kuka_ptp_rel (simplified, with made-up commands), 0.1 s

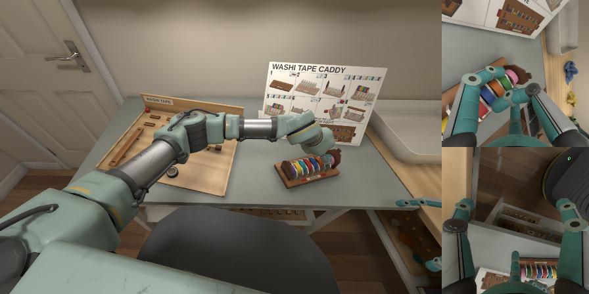R joints 85 94 -85 124 -125 109 86, 303 -470 101, 0 0 -100, 0 100 0, 142, tips 0 -82 147, 71 41 147, -71 41 147. L joints 73 -5 -83 82 -150 62 22, 541 -267 98, 41 -62 -67, 41 -53 74, 41, tips 0 -28 102, 25 -14 147, -25 -15 147. Torso joints 317. Base. Head 12 50. Camera 101 12 548, 63 13 -76, 20 -98 0

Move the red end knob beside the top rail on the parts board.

L: PTP_REL {A1 1.77, A2 1.23, A3 -1.51, A4 1.75, A5 -0.69, A6 3.80, A7 5.34}
L: GRIP(41.1)
